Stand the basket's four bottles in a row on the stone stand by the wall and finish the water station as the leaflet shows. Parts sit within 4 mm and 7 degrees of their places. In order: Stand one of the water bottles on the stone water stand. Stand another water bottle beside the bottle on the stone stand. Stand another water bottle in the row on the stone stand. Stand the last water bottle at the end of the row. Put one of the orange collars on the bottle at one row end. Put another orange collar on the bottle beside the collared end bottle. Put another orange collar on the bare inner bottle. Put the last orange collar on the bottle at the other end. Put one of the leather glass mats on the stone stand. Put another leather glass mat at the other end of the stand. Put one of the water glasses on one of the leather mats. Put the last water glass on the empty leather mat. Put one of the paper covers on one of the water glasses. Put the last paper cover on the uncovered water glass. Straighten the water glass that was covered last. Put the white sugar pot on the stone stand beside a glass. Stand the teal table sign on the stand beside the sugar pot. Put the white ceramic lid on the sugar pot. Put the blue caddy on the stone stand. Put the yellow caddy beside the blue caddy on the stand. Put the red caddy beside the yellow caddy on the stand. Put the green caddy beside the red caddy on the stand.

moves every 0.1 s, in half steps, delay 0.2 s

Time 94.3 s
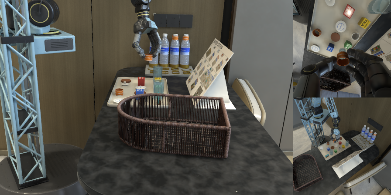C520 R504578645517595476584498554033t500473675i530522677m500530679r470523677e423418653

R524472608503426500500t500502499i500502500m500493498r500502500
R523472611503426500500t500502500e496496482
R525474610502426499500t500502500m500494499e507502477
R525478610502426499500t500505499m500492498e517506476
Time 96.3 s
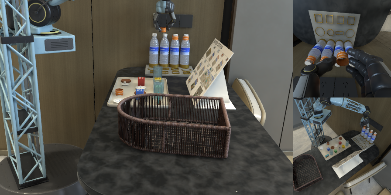C520 R530560763495596528401498490033t500473676i530522677m500529679r470523677e478465650

R507518538t500502499i500502500r500502500
R502508519t500501499m500494498
R499502508t500502500
Rm500494498
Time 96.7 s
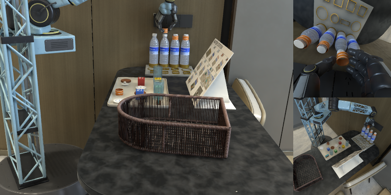C520 R532564776490596528403498475034t500471676i530524677m500529679r470524677e483473659

Rt500504499
Rt500505499m500494499
R500500500
R502508499
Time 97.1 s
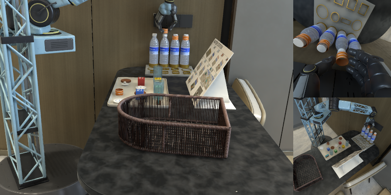C520 R532564777491596528403498475034t500470676i530524677m500528678r470525677e482473659

R506520498500498503500
R506530498t500504499
R504534499t500503499
R499532498
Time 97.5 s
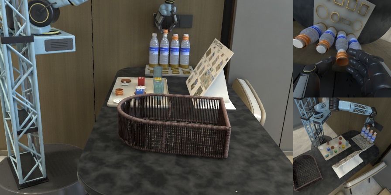C520 R533567777490596528403497474034t500471676i530524677m500529679r470525677e484476660

R499526498
R500518500t500502499m500497499
R500508500t500501500m500501500
R498504501t500499500i500501500r500501500
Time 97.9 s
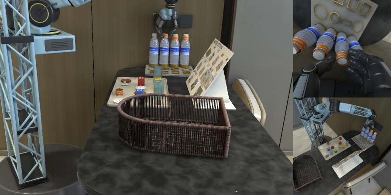C520 R533573777490595528403497474035t500471676i530524677m500528679r470525677e485478660

Rm500501500
R500502500t500499500i500502500r500502500
R500500500t500498500i500502500m500501500r500502500
R500498500t500496500i500504500m500504500r500504500
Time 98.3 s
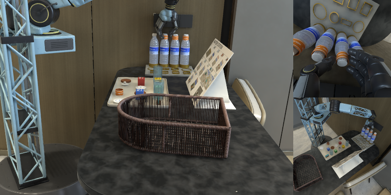C520 R533574777490596528403497474038t500469676i530525677m500530679r470525677e485478660

hold
Ri500504500m500501499r500503500
Rr500502500
Ri500502501m500498500
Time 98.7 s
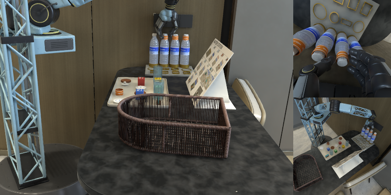C520 R533574777490596528403497474044t500466676i530528677m500534679r470529677e485478660

R499490493t500499500i500503501m500501500r500503501
R497472480500502500500
R490462457500510500500i500502500
R478470433500524500500
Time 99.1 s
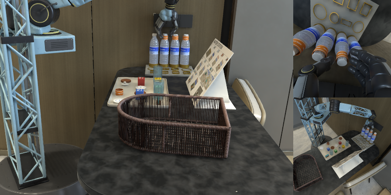C520 R533572775490596528403497475045t500465676i530532678m500533678r470532678e484476658

R469486418500540500500r500501500
R464496414500556500500
R462502415500566500500e430406453
R462508418498568501500e424408473
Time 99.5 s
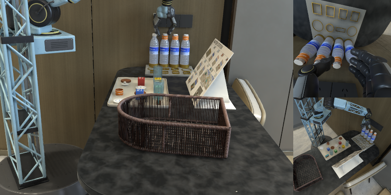C520 R527568760499596530400498502045t500465676i530533678m500534678r470533678e474460646

R466510420500568503500
R464512424501570502500
R464512424500570500500
R463514423497570500500
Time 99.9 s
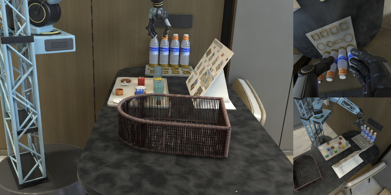C520 R520570743513595527414497551045t500465676i530533678m500534678r470533678e457440643

R463518420498574501500
R463520420498574501500
R463518420498572501500
R464518424497572500500
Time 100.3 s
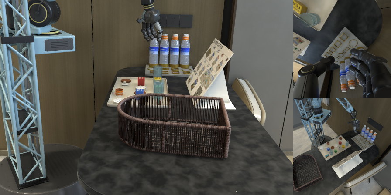C520 R512574725524596517453497588045t500465676i530533678m500534678r470533678e439426654

R463520427497570500500
R465522429497570500500
R465524426498572501500
R467524425498574501500
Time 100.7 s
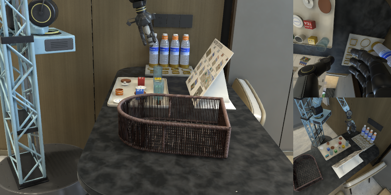C520 R504578709529596502503497600045t500465676i530533678m500534678r470533678e427421665

R465526423498574501500
R464528421496576501500
R463530420496576501500
R464530421498576501500
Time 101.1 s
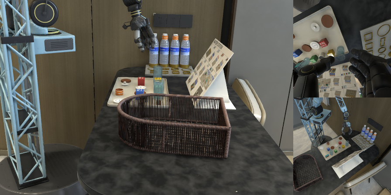C520 R497584692526596487555497583045t500465676i530533678m500534678r470533678e423420672

R466532420498576501500e521512511
R469530421498576501500
R466532420498576501500
R466532420498576501500
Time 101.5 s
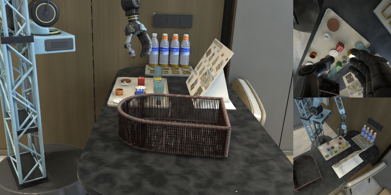C520 R489590675514596475591497541045t500465676i530533678m500534678r470533678e426422675

R467534422498576501500
R469534421498574501500
R467536419500574500500
R466536420500576500500
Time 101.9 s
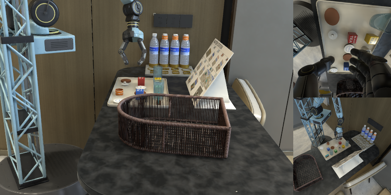C520 R482597658498596471599498486045t500465676i530533678m500534678r470533678e433426675

R467538422501576502500
R467544419501572502500
R465552413500568500500
R468552423500552500500
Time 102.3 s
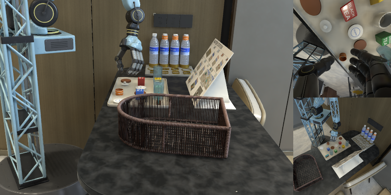C520 R474606641483596477577498436045t500465676i530533678m500534678r470533678e444432668

R477546447500528500500
R486532473500512500500
R494518489
R499506496
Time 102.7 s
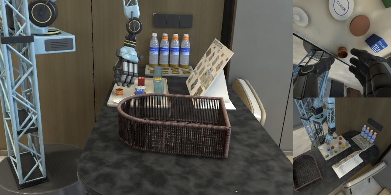C520 R469615630477596482557499418045t500465676i530533678m500534678r470533678e455439661

hold
hold
hold
R499514498
R499528498
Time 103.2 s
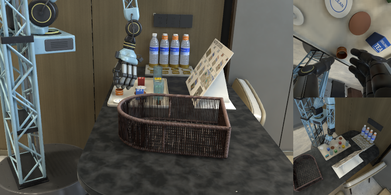C520 R469616629477596482557498418045t500465676i530533678m500534678r470533678e455439661

R499534498
R499528498t500503500i500498500m500498500r500498500e525522496
R499518498t500506500i500495500m500495500r500494500e515514493
Ri500495500m500495500e506506498
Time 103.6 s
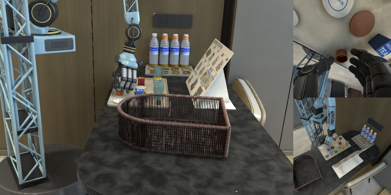C520 R468622629477596482557499418045t500465676i530533678m500533678r470533678e461444660

R500502500t500505500i500495500m500495500r500494500
R498502501t500503499i500499500m500499500r500499500
R500502500t500506498i500498499m500497499r500498499
Rt500509497i500497499m500495499r500497499
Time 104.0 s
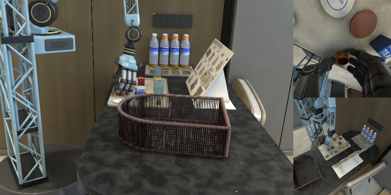C520 R468623629477596482557498418036t500470676i530528678m500530678r470527678e462445660

Rt500509497m500494498
Rt500509497i500496499m500492498r500496499
R500496500t500508498m500491498
R502478506t500507499m500490498
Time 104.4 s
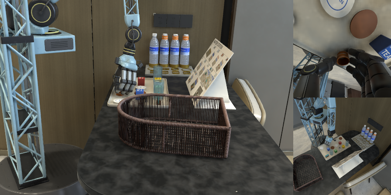C520 R468624629477596482557498418034t500474675i530525677m500531678r470524677e462445660

R504456515500496500500
R511442540500480500500
R518440565500464500500t500505498m500492498
R524444580498446501500t500503499i500501500r500501500e435458553
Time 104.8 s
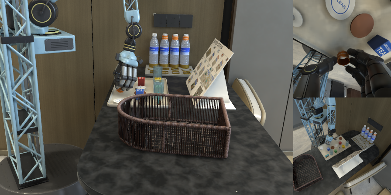C520 R470616632478596481562499422034t500474676i530523677m500531679r470522677e455439663

R524448583498432501500t500502500i500502501m500493499
R523454581500424500500t500501500m500494499r500502501
R521458582500424500500
R523460581500424500500
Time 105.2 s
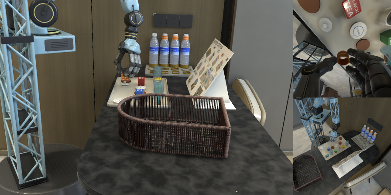C520 R475604649489596473591498458035t500473676i530524677m500531679r470523677e440430674

R524462580500424500500t500502499i500501500r500501500
R521462580500424500500t500501499m500495499
R523464581500426500500
R524464580500426500500t500503499m500494498
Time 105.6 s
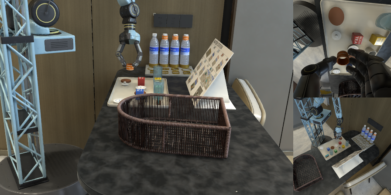C520 R480596666505596471599498513035t500472676i530525677m500530679r470525678e429424678

R524464580500424500500t500506499i500499500m500493498r500498500
R524464580500424500500t500508498i500497500m500492498r500497500
R523466578500426500500t500509497m500492498r500497499
R523468578500426500500t500507498m500493498
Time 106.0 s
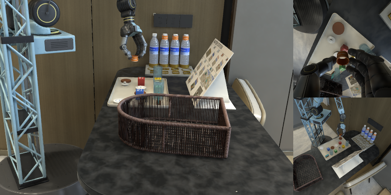C520 R486588686521596480572499569034t500473676i530524677m500530678r470523678e421420677

R523468578502426499500t500505499i500501500m500493499r500501500
R525468582502424499500t500503500m500494499
R526468579501426502500t500502500i500502500r500502501
R525472574501428502500t500502500
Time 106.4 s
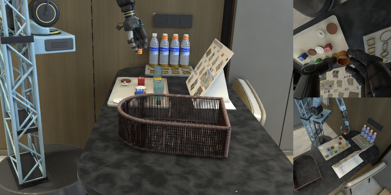C520 R491582701529595492531499595034t500473676i530524677m500531679r470523677e418418673

R525474572503432500500t500501500i500502501m500495499r500502501e526502455
R523476568503436500500
R524476567503436500500i500501500m500496499
R524476567501436502500r500501500
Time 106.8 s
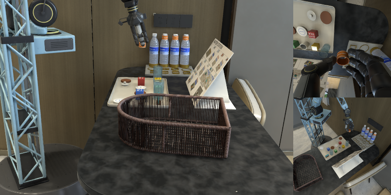C520 R496576717528596506481499598035t500472676i530526678m500530679r470524678e422419664

R524476570501434502500
R527478573503432500500i500501500
R527478578503428500500
R528478582501426502500
